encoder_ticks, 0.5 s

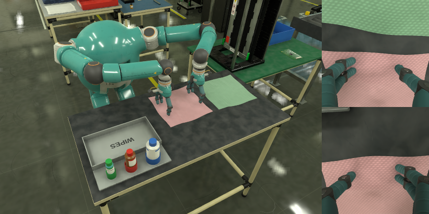R joints 130 20 -81 74 100 -87 -98, 477 133 25, -2 0 -100, -100 0 2, 80, tips 0 -49 145, 12 48 147, -12 48 147. L joints 98 93 -61 114 -81 89 46, 470 326 28, 0 0 -100, 100 -1 0, 79, tips 0 49 145, 12 -48 147, -12 -47 146. Torso joints 323. Base. Camera 1265 -288 798, -67 34 -66, 45 89 1
3527,2275,1129,2895,3185,1054,936,80,0,-49,145,12,48,147,-12,48,147,3164,3110,1356,3350,1122,3055,2568,79,0,49,145,12,-48,147,-12,-47,146,323,0,0,2048

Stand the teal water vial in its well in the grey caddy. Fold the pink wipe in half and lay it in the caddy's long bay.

3516,2272,1125,2897,3175,1062,938,81,0,-50,145,12,48,147,-12,48,147,3151,3108,1352,3353,1111,3041,2570,80,0,49,145,12,-48,147,-12,-48,146,323,0,0,2048
